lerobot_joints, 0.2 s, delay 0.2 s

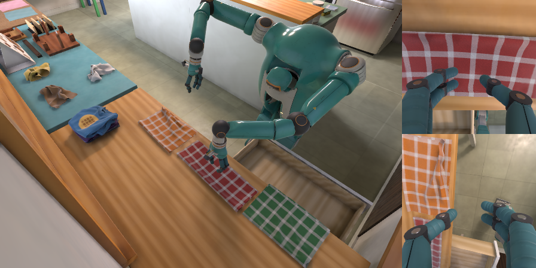R joints 85 90 -85 118 -89 68 31, 410 -334 957, 15 2 -99, -95 -28 -15, 39, tips 0 -28 146, 12 28 147, -12 28 147. L joints 74 18 -53 50 -119 87 -46, 582 71 840, 5 0 -100, 6 -100 0, 35, tips 0 26 146, 12 -26 147, -12 -25 146. Torso joints 489. Base. Camera 1026 530 1761, -41 -53 -74, -79 62 0
{"right_j1.pos": 85.0, "right_j2.pos": 89.8, "right_j3.pos": -84.8, "right_j4.pos": 118.5, "right_j5.pos": -89.1, "right_j6.pos": 67.6, "right_j7.pos": 31.0, "right_grip.pos": 31, "right_thumb_x.pos": 0.0, "right_thumb_y.pos": -28.5, "right_thumb_z.pos": 145.7, "right_index_x.pos": 11.5, "right_index_y.pos": 27.7, "right_index_z.pos": 146.8, "right_middle_x.pos": -11.5, "right_middle_y.pos": 27.9, "right_middle_z.pos": 146.7, "left_j1.pos": 74.5, "left_j2.pos": 18.5, "left_j3.pos": -53.5, "left_j4.pos": 49.8, "left_j5.pos": -119.0, "left_j6.pos": 87.2, "left_j7.pos": -46.2, "left_grip.pos": 28, "left_thumb_x.pos": 0.0, "left_thumb_y.pos": 26.3, "left_thumb_z.pos": 145.8, "left_index_x.pos": 11.5, "left_index_y.pos": -25.9, "left_index_z.pos": 146.8, "left_middle_x.pos": -11.5, "left_middle_y.pos": -25.3, "left_middle_z.pos": 146.4, "t1.pos": 489.0, "forward.pos": 0.0, "left.pos": 0.0, "turn_left.pos": 0.0}

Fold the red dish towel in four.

{"right_j1.pos": 85.0, "right_j2.pos": 89.8, "right_j3.pos": -84.8, "right_j4.pos": 118.4, "right_j5.pos": -89.1, "right_j6.pos": 67.5, "right_j7.pos": 31.0, "right_grip.pos": 31, "right_thumb_x.pos": 0.0, "right_thumb_y.pos": -28.8, "right_thumb_z.pos": 145.7, "right_index_x.pos": 11.5, "right_index_y.pos": 27.8, "right_index_z.pos": 146.7, "right_middle_x.pos": -11.5, "right_middle_y.pos": 28.0, "right_middle_z.pos": 146.7, "left_j1.pos": 73.9, "left_j2.pos": 16.6, "left_j3.pos": -54.3, "left_j4.pos": 45.5, "left_j5.pos": -119.5, "left_j6.pos": 84.2, "left_j7.pos": -48.1, "left_grip.pos": 28, "left_thumb_x.pos": 0.0, "left_thumb_y.pos": 26.2, "left_thumb_z.pos": 145.8, "left_index_x.pos": 11.5, "left_index_y.pos": -26.5, "left_index_z.pos": 146.8, "left_middle_x.pos": -11.5, "left_middle_y.pos": -25.2, "left_middle_z.pos": 146.5, "t1.pos": 489.1, "forward.pos": 0.1, "left.pos": 0.0, "turn_left.pos": 0.0}
